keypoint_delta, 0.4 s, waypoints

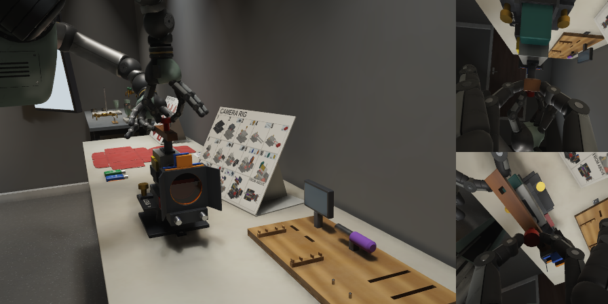R -166 130 1069, 0 100 0, 99 0 -14, 21, tips 0 -21 144, 23 99 132, 0 18 146, -23 99 132. L -205 169 1171, 30 46 -83, 94 0 35, 19, tips 0 19 144, 23 -89 140, 0 -17 146, -23 -78 145. Base. Camera 406, -1 21 98, 100 5 0

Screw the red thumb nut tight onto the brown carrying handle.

R500500500527499515472499484t500540474i500490507m500447456r500490507 L500500500486500495514500505t500468483i500500500m500546470r500500500 B500500500
